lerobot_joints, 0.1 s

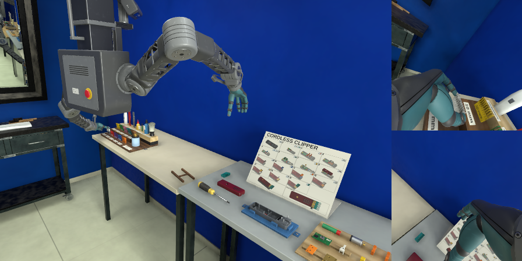R joints 38 126 -49 124 106 -35 8, 392 -509 1282, 0 0 -100, 100 0 0, 96, tips 15 -12 123, 21 106 124, 4 106 125, -13 107 122. L joints 3 44 0 41 -2 13 133, 503 726 929, 90 -24 -37, -20 -97 14, 28, tips 14 -18 124, 15 -76 126, 7 -45 62, -10 -44 55. Torso joints 558. Base. Camera -643 -1016 1534, 78 55 -30, 59 -81 3
{"right_j1.pos": 38.1, "right_j2.pos": 126.1, "right_j3.pos": -49.0, "right_j4.pos": 123.8, "right_j5.pos": 106.2, "right_j6.pos": -34.6, "right_j7.pos": 8.0, "right_grip.pos": 100, "right_thumb_x.pos": 15.0, "right_thumb_y.pos": -12.1, "right_thumb_z.pos": 123.1, "right_index_x.pos": 21.1, "right_index_y.pos": 105.7, "right_index_z.pos": 124.2, "right_middle_x.pos": 4.0, "right_middle_y.pos": 106.3, "right_middle_z.pos": 125.3, "right_ring_x.pos": -12.5, "right_ring_y.pos": 106.7, "right_ring_z.pos": 121.6, "left_j1.pos": 3.3, "left_j2.pos": 43.8, "left_j3.pos": -0.4, "left_j4.pos": 40.7, "left_j5.pos": -1.8, "left_j6.pos": 13.5, "left_j7.pos": 132.9, "left_grip.pos": 29, "left_thumb_x.pos": 13.8, "left_thumb_y.pos": -18.1, "left_thumb_z.pos": 124.1, "left_index_x.pos": 15.0, "left_index_y.pos": -76.4, "left_index_z.pos": 125.6, "left_middle_x.pos": 6.5, "left_middle_y.pos": -44.9, "left_middle_z.pos": 62.4, "left_ring_x.pos": -9.9, "left_ring_y.pos": -43.7, "left_ring_z.pos": 55.4, "t1.pos": 557.5, "forward.pos": 0.0, "left.pos": 0.0, "turn_left.pos": 0.0}

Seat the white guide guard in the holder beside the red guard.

{"right_j1.pos": 38.1, "right_j2.pos": 126.1, "right_j3.pos": -49.0, "right_j4.pos": 123.7, "right_j5.pos": 106.2, "right_j6.pos": -34.6, "right_j7.pos": 8.0, "right_grip.pos": 100, "right_thumb_x.pos": 14.9, "right_thumb_y.pos": -12.0, "right_thumb_z.pos": 123.1, "right_index_x.pos": 21.1, "right_index_y.pos": 105.6, "right_index_z.pos": 124.3, "right_middle_x.pos": 3.9, "right_middle_y.pos": 106.3, "right_middle_z.pos": 125.3, "right_ring_x.pos": -12.6, "right_ring_y.pos": 106.7, "right_ring_z.pos": 121.6, "left_j1.pos": 2.8, "left_j2.pos": 43.0, "left_j3.pos": 0.9, "left_j4.pos": 41.6, "left_j5.pos": -2.0, "left_j6.pos": 13.1, "left_j7.pos": 131.7, "left_grip.pos": 13, "left_thumb_x.pos": 14.3, "left_thumb_y.pos": -28.1, "left_thumb_z.pos": 122.4, "left_index_x.pos": 16.7, "left_index_y.pos": -66.1, "left_index_z.pos": 124.1, "left_middle_x.pos": 6.5, "left_middle_y.pos": -44.9, "left_middle_z.pos": 62.3, "left_ring_x.pos": -9.8, "left_ring_y.pos": -43.7, "left_ring_z.pos": 55.3, "t1.pos": 557.5, "forward.pos": 0.0, "left.pos": -0.1, "turn_left.pos": 0.0}
